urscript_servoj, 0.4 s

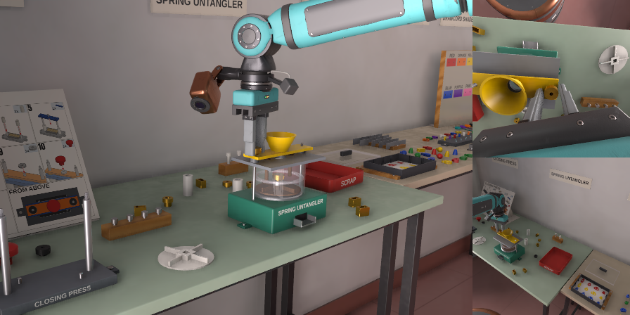R joints -22 -6 110 0 76 7, 548 200 165, 0 0 -100, -26 96 0, 31. Camera -207 982 396, 70 -68 -23, -69 -72 2
servoj([-0.3891, -0.1070, 1.9166, 0.0013, 1.3341, 0.1222])
rq_move(184)

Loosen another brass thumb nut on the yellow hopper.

servoj([-0.3918, -0.1094, 1.9193, -0.0037, 1.3290, 1.1703])
